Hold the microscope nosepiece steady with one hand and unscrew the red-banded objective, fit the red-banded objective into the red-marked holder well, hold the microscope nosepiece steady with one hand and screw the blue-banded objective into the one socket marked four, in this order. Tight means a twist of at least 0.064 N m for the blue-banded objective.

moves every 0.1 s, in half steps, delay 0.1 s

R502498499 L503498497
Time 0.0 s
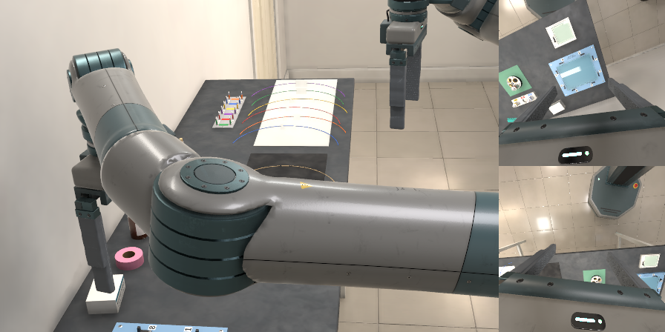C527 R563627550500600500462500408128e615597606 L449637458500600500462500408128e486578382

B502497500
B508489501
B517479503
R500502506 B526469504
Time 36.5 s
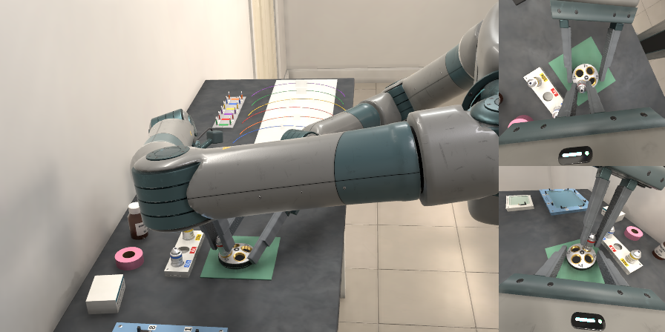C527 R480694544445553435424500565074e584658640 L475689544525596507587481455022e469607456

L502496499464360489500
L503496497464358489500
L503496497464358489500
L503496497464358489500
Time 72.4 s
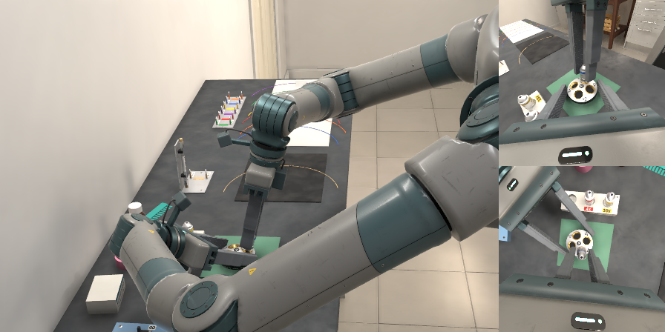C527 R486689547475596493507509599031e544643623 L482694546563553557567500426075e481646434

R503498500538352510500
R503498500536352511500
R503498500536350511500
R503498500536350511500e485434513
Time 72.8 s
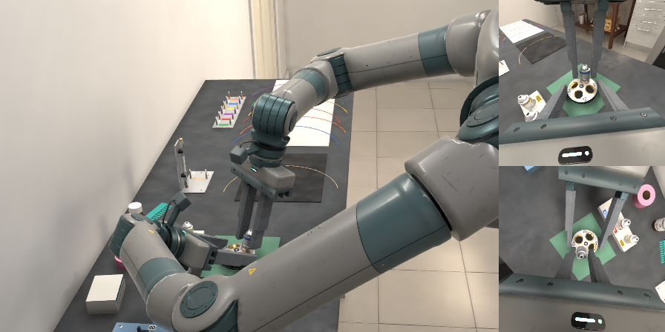C527 R487689547475597493429487570031e541632627 L482694546563553557567500426075e481646434

R503496500539352511500
R503496500539352511500
R502498499539352511500
R502498499538352510500
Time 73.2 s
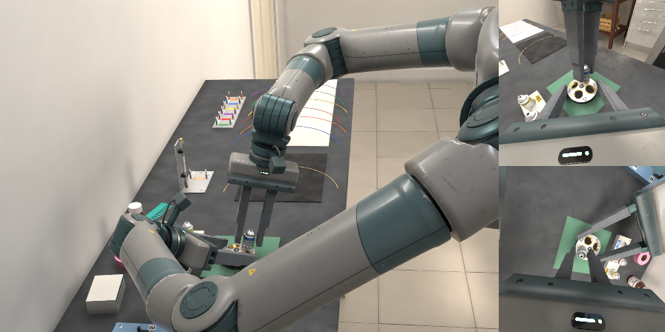C527 R487689547475596493404474487031e539621629 L482694546563553557567500426075e481647434

R503498500538352510500
R503498500538352510500e486440496
R503498500539352511500
R503498500539352511500
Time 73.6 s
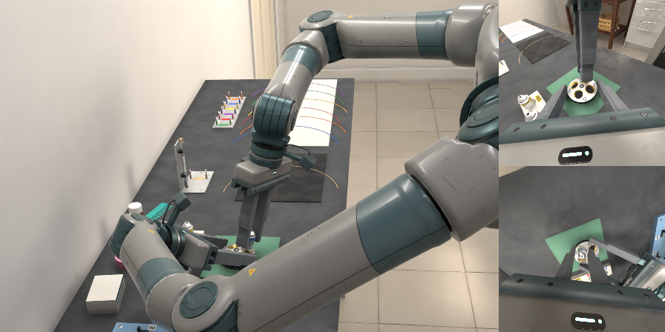C527 R487689547475597493451481415031e537612629 L482694546563553557567500426075e481646434

R503498500539352511496
R503498500531380508500
R503498500518428506496
R503498500507470502496
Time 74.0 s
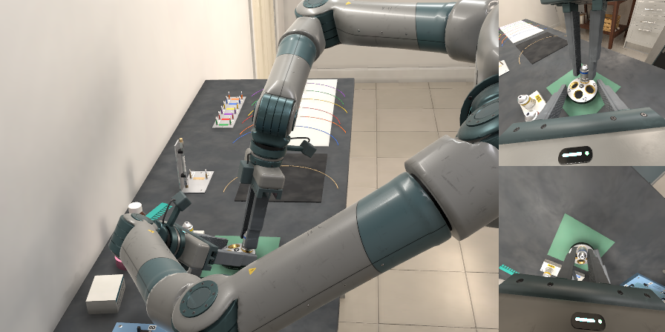C527 R487689547475596493527500404026e534602627 L482694546563553557567500426075e481646434

R503498500503492500496
R501498502500498500496
hold
R501498502500502500496
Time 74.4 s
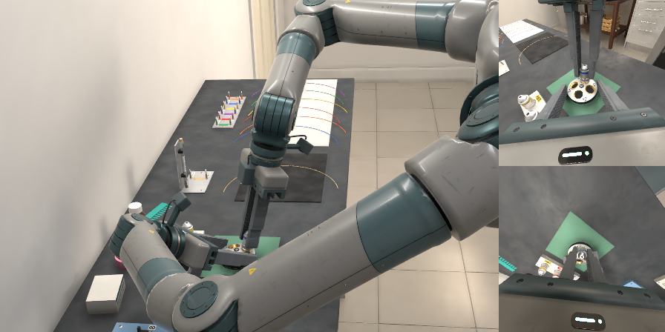C527 R487689547475597492535502406022e534601627 L482694546563553557567500426075e481646434

R501498502500502500505
R501498502493532498500
R501498502481576493500e504526502
R501498502471618491500
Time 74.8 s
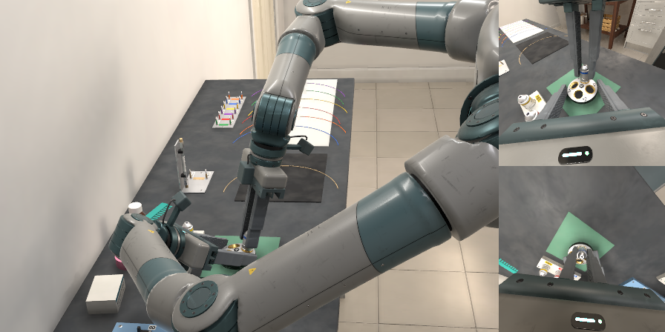C527 R487689547475597493519498402022e535603628 L482694546563553557567500426075e481646434

R501498502464640489500
R501498502462648490500
R501498502461648489500
R501498502461648489500e513556502
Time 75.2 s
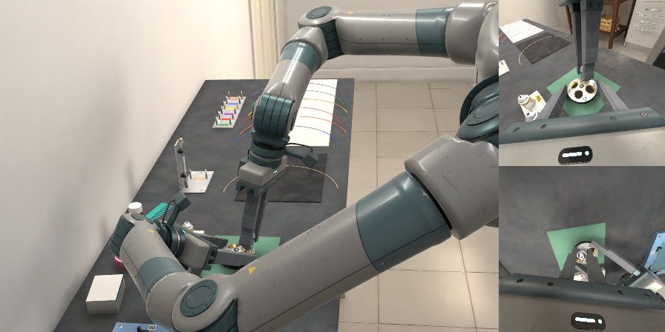C527 R487689547475597493450481416022e536609628 L482694546563553557567500426075e481646434

R500498500461648489500
R502498499462648490500
R502498499462650490500
R502498499461648489500
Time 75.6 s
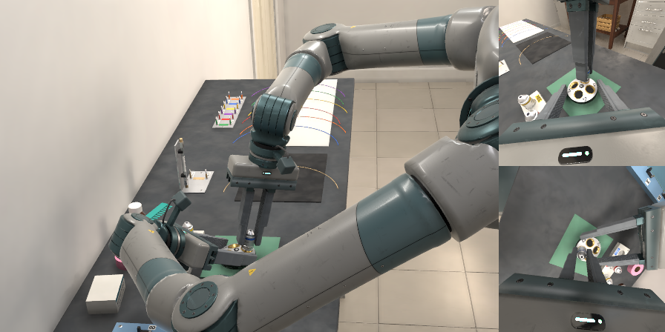C527 R487689547475597493403475500022e539622629 L482694546563553557567500426075e481647434

R501498502461648489500
R501498502461648489500
R501498502462648490500
R502498499462650490500e514560483
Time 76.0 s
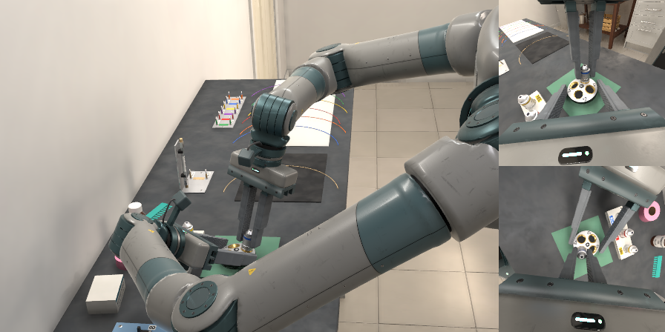C527 R487689547475597492430488570022e541630628 L482694546563553557567500426075e481646434

R502498499464650489500
R502498499461648489500
R501498502462648490500
R501498502462648490500
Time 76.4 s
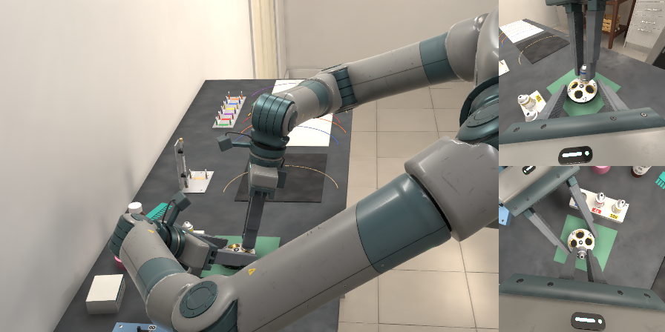C527 R487689547475597493509510599022e544640624 L482694546563553557567500426075e481646434

R501498502461648489500
R500498500461648489500
R500498500463648487500
R502498499464648489500
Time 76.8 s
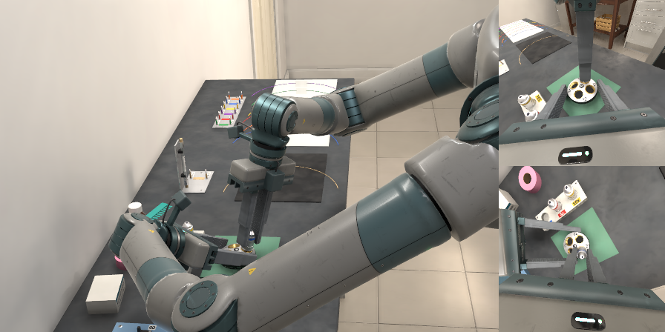C527 R487689547475597492581525553022e547652619 L482694546563553557567500426075e481646434

R502498499464648489500
R503498500471620491500
R503498500482572494500
hold
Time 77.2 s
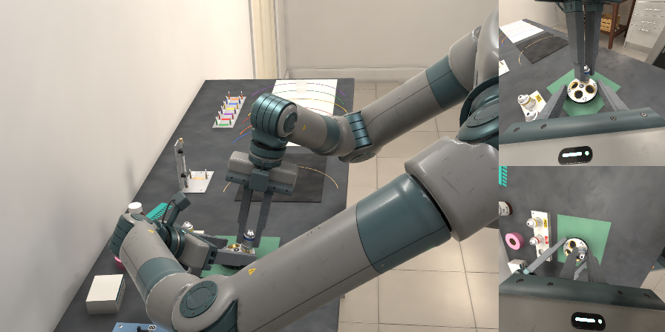C527 R487689547475597493594522475022e550664610 L482694546563553557567500426075e481646434

R501498502497508500500
hold
hold
R501498502501500502515
